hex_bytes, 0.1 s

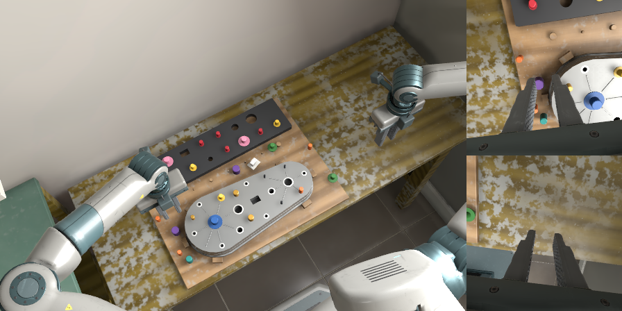R 332 1178 626, 0 100 0, 88 0 48, 28. L -257 1187 431, 1 100 0, 88 -1 48, 26. Base. Camera 1292, -7 89 44, 100 8 0

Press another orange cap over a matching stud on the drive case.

800800800800800800C7284D79885D800800800CC6800800800
